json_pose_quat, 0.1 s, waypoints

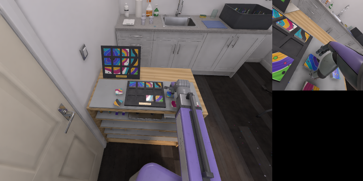R 665 218 53, 0 0 -100, 96 29 0, 63, tips 15 8 122, 24 86 123, 6 86 123, -8 32 78, -18 32 70. Base. Camera 26 206 751, 58 29 -76, 45 -90 0
{"arm": {"position": [0.665, 0.218, 0.053], "rotation": [0.001, 0.597, 0.803, 0.000], "gripper": 0.063, "thumb": [0.015, 0.008, 0.122], "index": [0.024, 0.086, 0.123], "middle": [0.006, 0.086, 0.123], "ring": [-0.008, 0.032, 0.078], "little": [-0.018, 0.032, 0.070]}, "base": [0.000, 0.000, 0.000]}

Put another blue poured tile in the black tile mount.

{"arm": {"position": [0.665, 0.218, 0.042], "rotation": [0.002, 0.597, 0.802, 0.001], "ring": [-0.008, 0.031, 0.077], "little": [-0.017, 0.032, 0.071]}, "base": [-0.001, 0.000, 0.000]}
